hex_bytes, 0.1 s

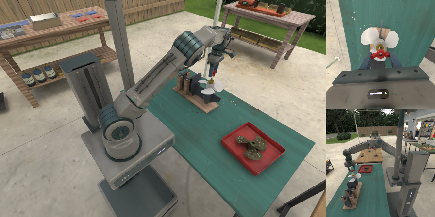R 291 559 856, 0 100 -1, -65 -1 -76, 49. Base. Camera 1590, -1 71 71, 100 1 0

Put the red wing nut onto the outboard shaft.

80080580C800800800992800800800
